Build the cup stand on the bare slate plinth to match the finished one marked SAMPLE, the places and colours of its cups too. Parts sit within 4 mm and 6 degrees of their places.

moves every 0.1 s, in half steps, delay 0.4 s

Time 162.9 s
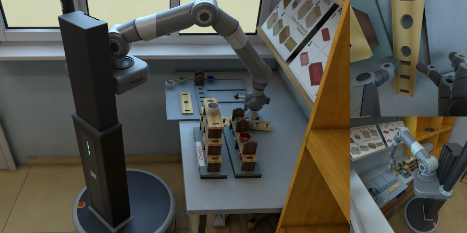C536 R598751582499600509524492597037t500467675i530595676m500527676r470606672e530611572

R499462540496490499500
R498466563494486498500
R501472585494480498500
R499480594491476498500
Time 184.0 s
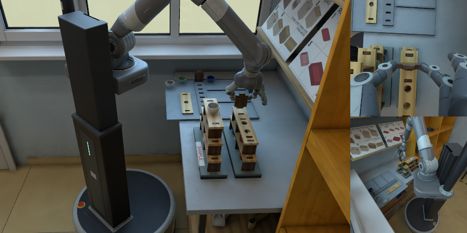C536 R576700551499591542600500503048t500463676i530594676m500534678r470595676e504580556

hold
R499504502
R497508503502500501500
R499510502
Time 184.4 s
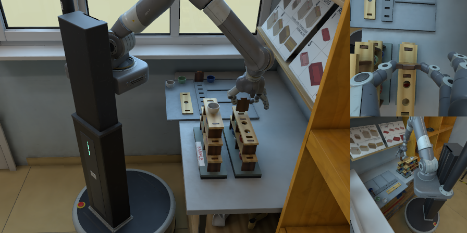C536 R576701550499591542600500502048t500463676i530594676m500534678r470595676e505580556

R500510500
R500510500
R500512500
R500508500
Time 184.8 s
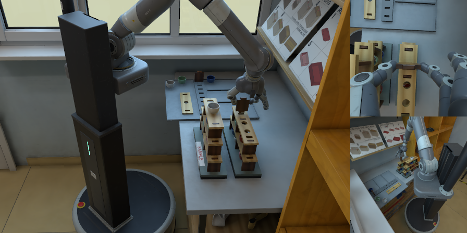C536 R576702550499591542600500502048t500463676i530594676m500534678r470595676e505581555

hold
hold
hold
Rt500516496m500477493
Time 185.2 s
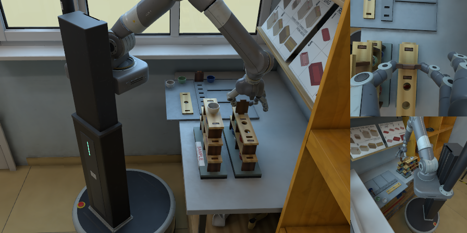C536 R576705550499591542600500502048t500463676i530594676m500534678r470595676e506582555

Rt500508499m500489498
R499500502t500499500m500500501
Rt500498500m500501500
R502496501t500497500m500502500
R500482503t500496500m500503499
